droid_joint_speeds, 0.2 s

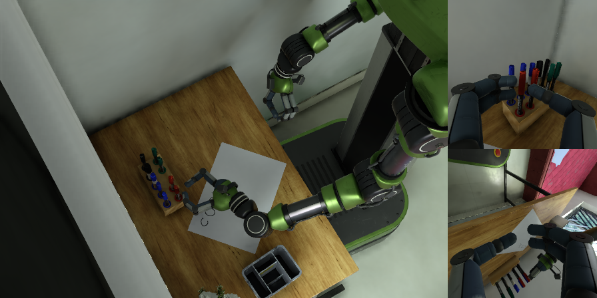R joints -4 -52 123 1 -45 -88, 215 -119 73, 31 68 -67, -31 74 60, 16, tips 0 -17 130, 12 16 131, -12 16 131. L joints -9 -1 72 97 -65 -21, 567 -10 136, 84 -54 -2, -54 -84 -3, 16, tips 0 17 129, 12 -16 131, -12 -16 130. Torso joints 677. Base. Camera 680 572 1962, -14 -33 -93, -91 40 -1

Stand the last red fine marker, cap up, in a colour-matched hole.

[0.00, 0.00, 0.00, 0.00, 0.00, -0.01, 0.87, 0.000, 0.000, 0.000, 0.000, 0.000, 0.000, 0.000, 0.000, 0.000, 0.21, -0.22, 0.72, -1.18, -0.29, 0.22, 0.87, 0.000, 0.000, 0.000, 0.000, 0.000, 0.000, 0.000, 0.000, 0.000, 0.000, 0.000, 0.000, 0.00]
